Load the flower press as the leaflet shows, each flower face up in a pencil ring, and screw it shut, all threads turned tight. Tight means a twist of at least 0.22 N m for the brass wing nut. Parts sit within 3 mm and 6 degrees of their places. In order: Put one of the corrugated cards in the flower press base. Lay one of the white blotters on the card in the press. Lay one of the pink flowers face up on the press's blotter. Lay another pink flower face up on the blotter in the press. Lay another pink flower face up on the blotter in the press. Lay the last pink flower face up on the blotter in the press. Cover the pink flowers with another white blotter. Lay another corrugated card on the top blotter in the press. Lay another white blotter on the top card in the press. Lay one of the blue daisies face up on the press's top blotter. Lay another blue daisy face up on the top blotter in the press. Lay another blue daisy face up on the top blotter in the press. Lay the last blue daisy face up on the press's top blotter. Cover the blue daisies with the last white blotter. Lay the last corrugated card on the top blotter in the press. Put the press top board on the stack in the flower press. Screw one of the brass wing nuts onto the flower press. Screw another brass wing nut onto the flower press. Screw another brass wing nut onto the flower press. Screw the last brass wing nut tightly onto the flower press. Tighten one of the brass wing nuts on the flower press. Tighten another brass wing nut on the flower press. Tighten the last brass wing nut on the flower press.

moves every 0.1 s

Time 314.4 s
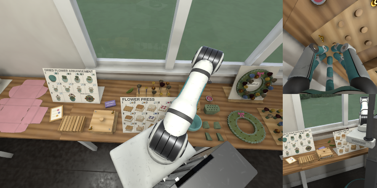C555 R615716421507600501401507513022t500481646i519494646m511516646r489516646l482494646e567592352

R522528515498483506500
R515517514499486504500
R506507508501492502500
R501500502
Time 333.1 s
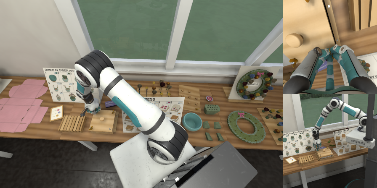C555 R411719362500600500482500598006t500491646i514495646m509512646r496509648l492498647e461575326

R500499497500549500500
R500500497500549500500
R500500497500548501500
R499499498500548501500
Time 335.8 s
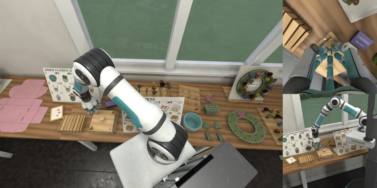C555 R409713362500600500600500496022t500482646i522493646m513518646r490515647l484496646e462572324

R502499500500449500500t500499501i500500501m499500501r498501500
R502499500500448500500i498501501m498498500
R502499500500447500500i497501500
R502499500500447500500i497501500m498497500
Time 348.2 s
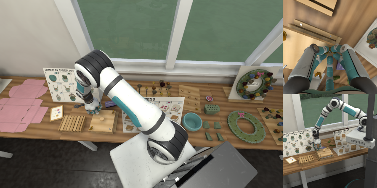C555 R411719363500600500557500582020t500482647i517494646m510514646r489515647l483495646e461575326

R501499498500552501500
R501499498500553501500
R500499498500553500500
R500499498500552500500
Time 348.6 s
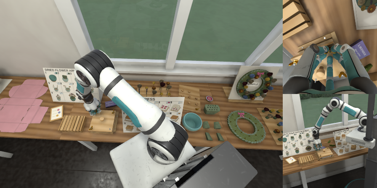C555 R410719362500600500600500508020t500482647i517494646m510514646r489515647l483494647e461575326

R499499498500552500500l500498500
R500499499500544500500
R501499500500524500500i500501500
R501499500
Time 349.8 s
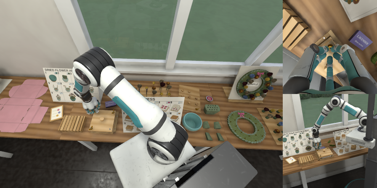C555 R410713362500600501600500499020t500482647i517495647m510515646r489515647l483493647e463571324

R501499501500448500500
R500499501500447500500
R501499500500447500500
R501499500500447500500
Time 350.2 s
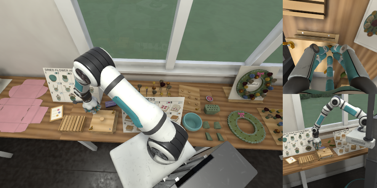C555 R410713362500600501571500571020t500482647i517495647m510515646r489515647l483494647e463571324

R501499500500447500500
R501499500500447500500
R501499500500447500500
R501498500500448500500
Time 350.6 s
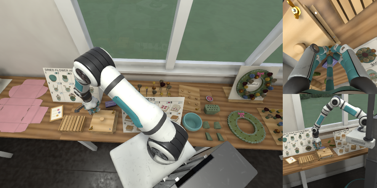C555 R410713362500600500509500600020t500482647i517495647m510514646r489515647l483494647e463571324

R501498500500448500500
R501499501500447500500
R501499501501447500500
R501499500501447500500
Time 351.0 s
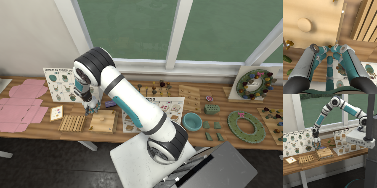C555 R410713362499600501428499569020t500482647i517495647m510514646r489515647l483494647e463571325

R501499499500447500500
R501499500500447500500
R501499501500447500500
R501498501501447500500
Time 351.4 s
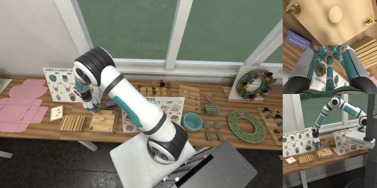C555 R410713363499600500400499497020t500482647i517495647m510514646r489515647l483494647e463572325

R501499500501448500500
R501499500500448499500
R501499500500447499500
R500498500500447500500
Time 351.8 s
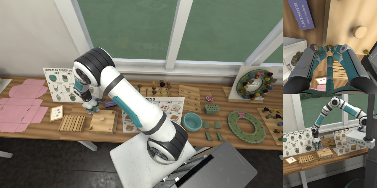C555 R409713363500600500432500427020t500482647i517495647m510514646r489515647l483494647e463572325

R501498500500447500500
R501499500501447500500
R501499500501447501500
R501499500500447500500
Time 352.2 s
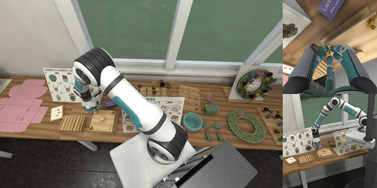C555 R409713363499600501504501400020t500482647i517495647m510514646r489515647l483494647e463572325

R501499501500450500500
R501502500500461500500
R501506500500474500500
R501511500500484500500
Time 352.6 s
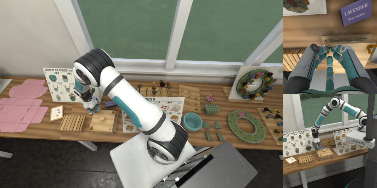C555 R409715363500600500554500416020t500482647i517495647m510514646r489515647l483494647e462573325

R502513500
R502509500500516500500
R503503500500539501500i501500500
R503499500500551501500i501500500
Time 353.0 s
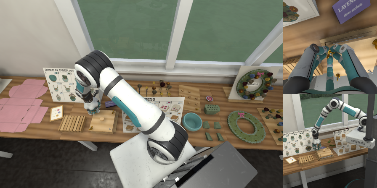C555 R410719364499600500522500402020t500482647i516493646m510514646r489515647l483494647e461576326

R503499499500553500500r500499500
R503499499500552500500i501502500
R503499499500552500500
R503499498500553500500
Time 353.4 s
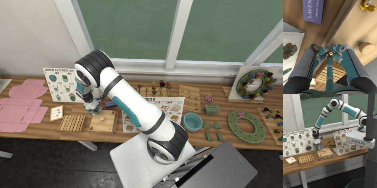C555 R410719363500600501447500416020t500482647i517493646m510514646r489516647l483494647e461575326

R503499498500553500500i502503500
R502499498500552501500r500498499
R502499498500552501500i502504500
R502499498499552500500
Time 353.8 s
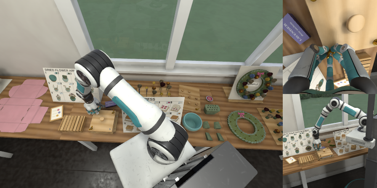C555 R411719363500600501402500478020t500482647i517494646m510514646r489515647l483494647e462575326

R501499498499552500500
R501499498500553501500
R500499498500553501500i501503501
R500499498500552500500
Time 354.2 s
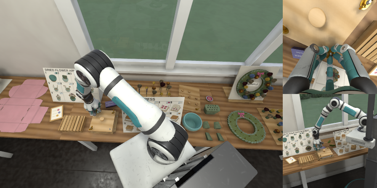C555 R411719362500600500416500554020t500482647i518495647m510514646r489515646l483494647e461575326

R500499499500552500500
R500499499500553501500
R500499499500553501500
R499499499500552500500
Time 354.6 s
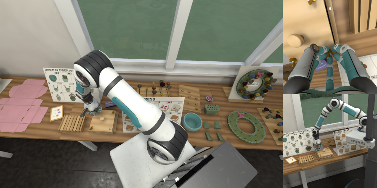C555 R410719362500600501469499595020t500482647i518495647m510514646r489515646l483494647e461575326

R499500500499552500500i500502499
R500500501500553501500
R500499501500553501500
R500499500500552500500
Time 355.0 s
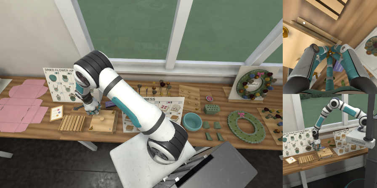C555 R409719362500600500545500589019t500482647i518495647m510514646r489514646l483494647e461575326

R500499501500552500500i500502500r500500501
R500499501500552500500
R501499501500553501500
R502499502500553501500
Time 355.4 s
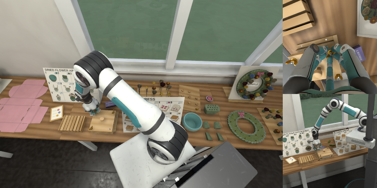C555 R409719362499600501598500521020t500482647i517494647m510514646r489515647l483494647e461576326

R502499502500552500500r500500499
R502499501500552500500
R502499500500539500500
R502499500500518500500
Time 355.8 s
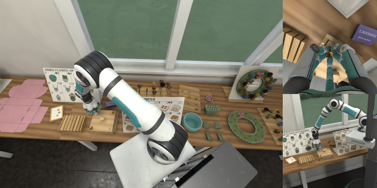C555 R409719363500600500591500459020t500482647i517494647m510514646r489515646l483494647e461576326

hold
hold
R501489499500491500500
R502480499499481500500
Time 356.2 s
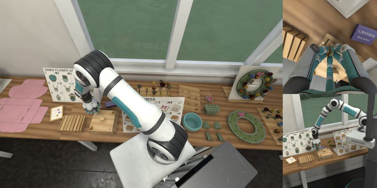C555 R409716363500600500594500467020t500482647i518495647m510514646r489515646l483494647e461575325

R502483500499468501500
R502493500500456501500i499499500
R501499500501450500500
R501499499501448500500
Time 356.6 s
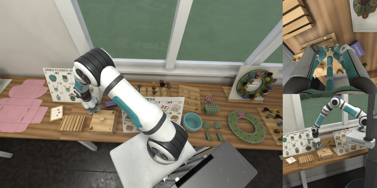C555 R409714363500600500595500531020t500482647i517495647m510514646r489515646l483494647e463572325

R502499499500448500500i500499500
R502499499500449500500
R502499500500449500500
R502499499500449500500
